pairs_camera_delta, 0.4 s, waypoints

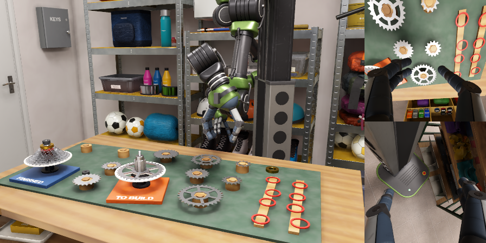R 229 72 1774, 10 93 -34, -59 -22 -78, 126, tips 0 -75 146, 12 74 147, -12 74 147. L 119 43 964, 1 98 21, 81 12 -58, 52, tips 0 35 145, 12 -36 146, -12 -35 146. Base. Camera 1352, -2 -97 -24

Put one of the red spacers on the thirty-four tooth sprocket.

R: index index_x=+0 index_y=+0 index_z=+0 middle middle_x=+0 middle_y=+0 middle_z=+0 | L: position x=+155 y=+19 z=-7 rotation rx=-0.3 ry=-17.7 rz=-4.0 grip=+1 thumb thumb_x=+0 thumb_y=+1 thumb_z=+0 index index_x=+0 index_y=+1 index_z=+0 middle middle_x=+0 middle_y=+0 middle_z=+1 | base forward=+0 left=+0 turn_left=+0.0
